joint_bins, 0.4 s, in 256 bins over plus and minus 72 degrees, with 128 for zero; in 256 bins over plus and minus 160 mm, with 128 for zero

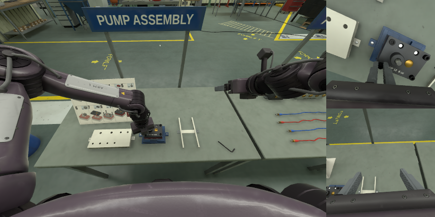R joints 119 87 -93 136 -75 -12 -46, 477 -298 367, 70 6 -71, 8 -100 0, 92. L joints 105 21 -129 108 -54 4 12, 414 91 85, 0 0 -100, 31 -95 0, 12. Torso joints 851. Base. Camera 131 -4 676, 62 -2 -78, -4 -100 0

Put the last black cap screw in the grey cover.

128 128 128 128 128 128 128 213 128 128 128 128 127 129 44 0 127 128 128 128
